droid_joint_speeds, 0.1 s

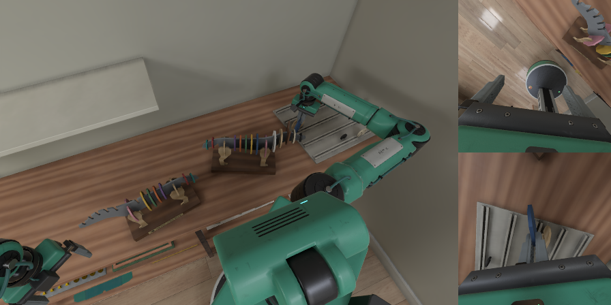R joints 102 117 -103 105 -95 89 -99, 274 -704 142, 0 1 -100, 100 -3 0, 5. L joints 117 55 -92 115 -66 102 -118, 477 253 380, -1 0 -100, 0 -100 0, 110. Torso joints 634. Base. Camera 102 73 994, 34 -43 -83, -82 -57 -4

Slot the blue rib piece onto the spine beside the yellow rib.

[0.00, 0.00, 0.00, 0.00, 0.00, 0.00, 0.00, 1.00, 0.00, 0.00, 0.00, 0.00, 0.00, 0.00, 0.00, 0.00, 0.000, 0.000, 0.000, 0.00]
